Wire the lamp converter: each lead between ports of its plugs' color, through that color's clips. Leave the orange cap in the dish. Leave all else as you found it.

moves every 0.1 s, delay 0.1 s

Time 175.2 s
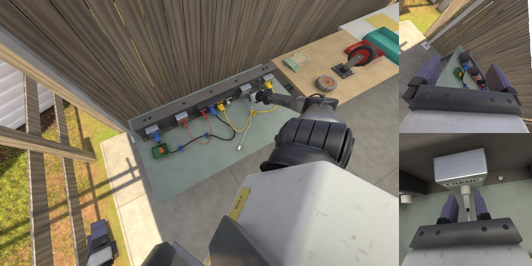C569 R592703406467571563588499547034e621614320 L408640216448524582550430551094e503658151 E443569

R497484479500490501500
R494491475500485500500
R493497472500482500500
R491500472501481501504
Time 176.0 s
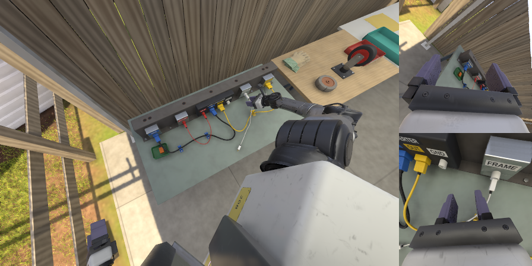C569 R586698383439568540554499584038e630614305 L408640216448524582550430551094e503658151 E443569

R491499470501481503500
R491499470501480503500e503501491
R492499470501479503500
R492498470501480504500
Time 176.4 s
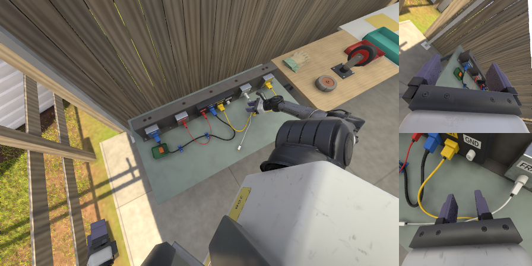C569 R583698372429566524532499595038e632615300 L408640216448524582550430551094e503658151 E443569

R492498470500481504500
R492499470500481504500
R492499471500480503500
R492499470500480503500
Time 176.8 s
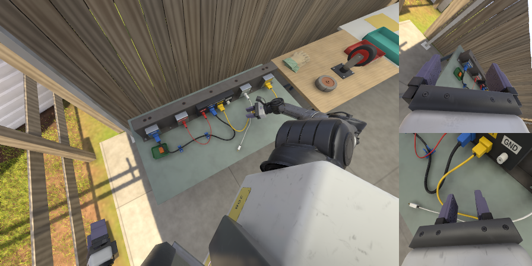C569 R579697358421561501501499600038e632615298 L408640216448524582550430551094e503658151 E443569

R493498470500480503500
R493499470499480503500
R493499470499480503500
R493499470499480502500
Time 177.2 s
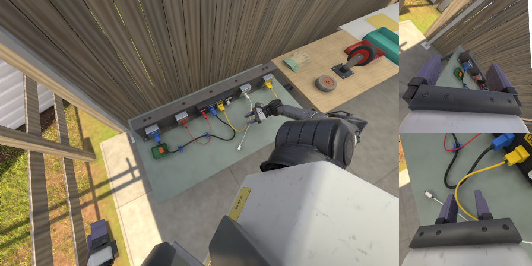C569 R576697345421558478472500596038e632614299 L408640216448524582550430551094e503658151 E443569

R494499469499480502500
R494499469499480501500
R494500470500480500500
R495501471500480499500
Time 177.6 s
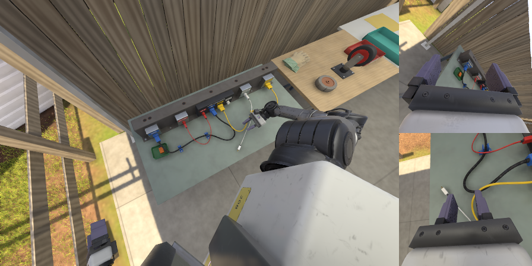C569 R574697333431557456446500584038e632612302 L408640216448524582550430551094e503658151 E443569

R495502472501481498500
R495504473503481497500
R497509474505482495500
R497512476506483494500
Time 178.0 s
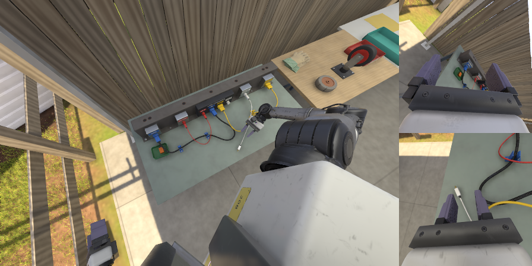C569 R572699323445562444428499569038e632610306 L408640216448524582550430551094e503658151 E443569

R497516477507484494500
R497520478507484494500
R497521481506486496500
R497518486504490498500
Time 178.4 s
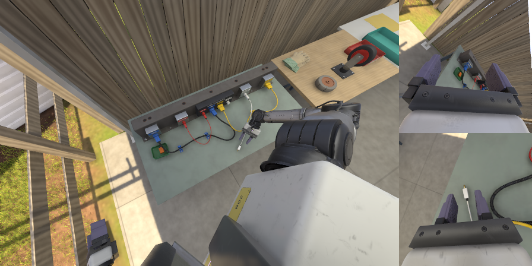C569 R571706314463571440414500552038e629611310 L408640216448524582550430551094e503658151 E443569

R499514492502494499500
R500511497
hold
R500502500
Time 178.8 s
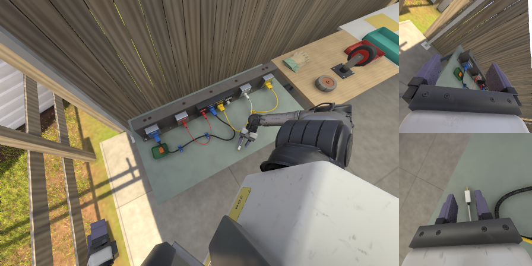C569 R570711312467572439412500547038e627615310 L408640216448524582550430551094e503658151 E443569

hold
hold
R498507497500501500500
R496514494500502500500
R494519492500502500500
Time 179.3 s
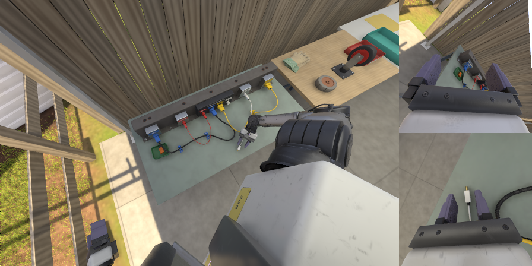C569 R570714310467572439412500548038e626617308 L408640216448524582550430551094e503658151 E443569

R495519493500502500500
R496516495
R498512497
R499507499
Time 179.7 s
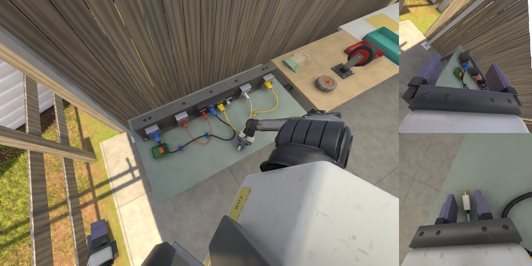C569 R568721308465572440413500550038e623623306 L408640216448524582550430551094e503658151 E443569

hold
hold
R501500500500500499462
hold
R500500500500500500500
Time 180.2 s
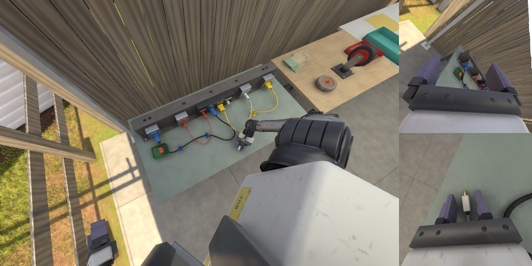C569 R568721308466572440413501550038e623623306 L408640216448524582550430551094e503658151 E443569

hold
hold
hold
hold
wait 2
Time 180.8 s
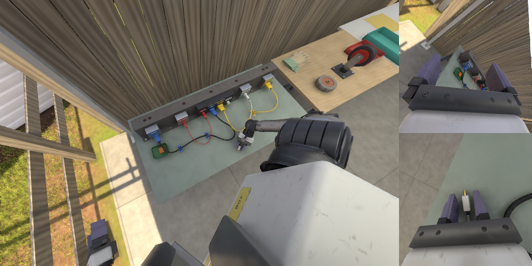C569 R568721308466572440413500550018e623623306 L408640216448524582550430551094e503658151 E443569

hold
hold
hold
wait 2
R500487500
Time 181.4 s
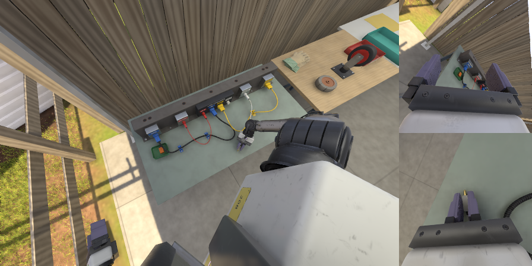C569 R568721308466572440413500550013e623623306 L408640216448524582550430551094e503658151 E443569

R500474500
R501465501500501500500
R500463501499503500500
R498466501499507501500
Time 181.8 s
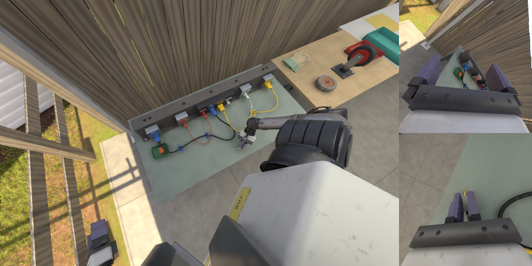C569 R568711308465572440414500551013e629612309 L408640216448524582550430551094e503658151 E443569

R498472503498511502500
R498479505496515503500
R497485508495517504500
R496490511493518506500
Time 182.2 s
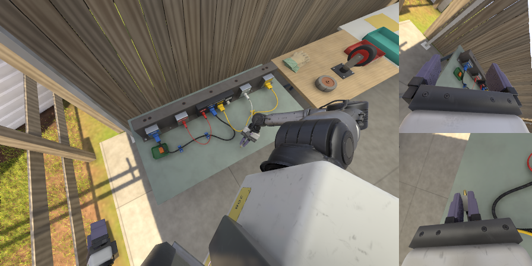C569 R567699310451568445425500567013e634606305 L408640216448524582550430551094e503658151 E443569

R496492513492517508500
R497493516492516510500
R497494519492515511500
R498495522493515511500
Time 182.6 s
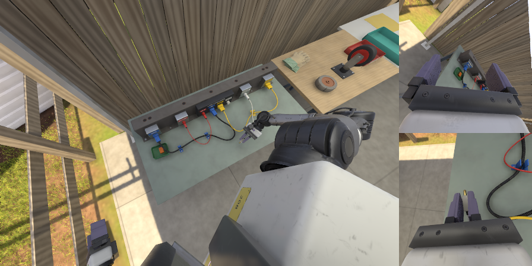C569 R566696317431554452443500582013e635611297 L408640216448524582550430551094e503658151 E443569

R498495524494516511500
R499495525495517509500
R499496526496518508500
R499498528498519505500
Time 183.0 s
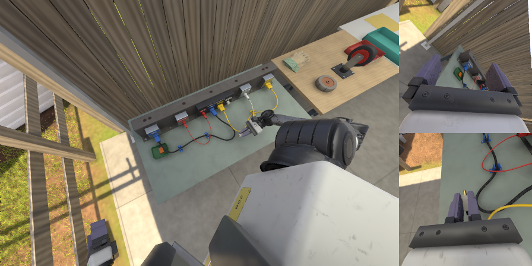C569 R565694327415541467464501593013e633618291 L408640216448524582550430551094e503658151 E443569

R500499528500520502500
R501500527500520500500
R502501525500520498500
R501502525501520496500
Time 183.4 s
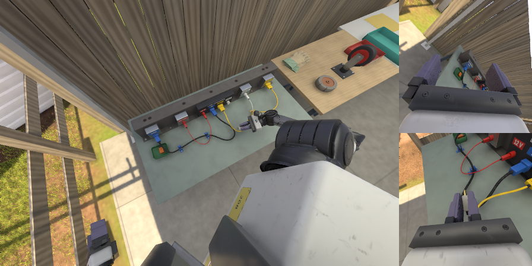C569 R566694339409540492492501600013e632621286 L408640216448524582550430551094e503658151 E443569

R501503524501520494500
R501503522500520493500
R501503522499520493500
R501503521498519493500
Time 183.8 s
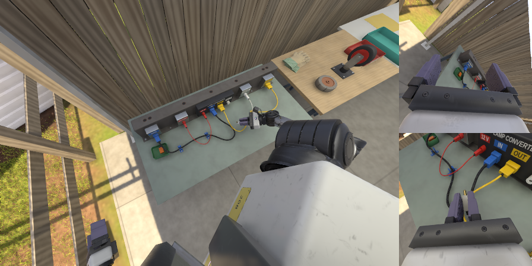C569 R566695348414548518520500598013e633621283 L408640216448524582550430551094e503658151 E443569

R501503521498518493500
R501503521498519492500
R501504521497519492500
R500504521497519493500
